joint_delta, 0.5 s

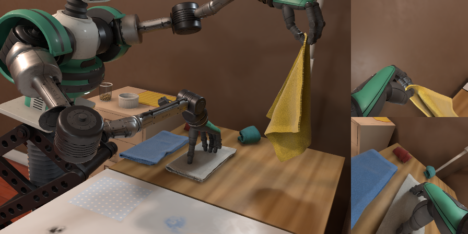R joints 69 33 -69 102 70 -60 -14, 486 26 198, 1 0 -100, 27 96 0, 96, tips 15 -11 123, 21 104 125, 4 104 126, -13 104 122, -28 102 104. L joints 116 13 -73 56 71 -55 20, 736 -31 575, 37 -18 -91, -81 43 -41, 0, tips 15 -42 123, 20 -58 125, 4 -54 123, -13 -53 122, -28 -55 109. Torso joints 167. Base. Camera 676 -990 670, -24 91 -33, 96 28 7

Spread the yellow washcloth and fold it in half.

R486512492555473495543499t501502500i500500500m500500499r500500500l500502500 L500500500499500500499500t502484493i500511496m500502499r500499500l500500500 B500500500
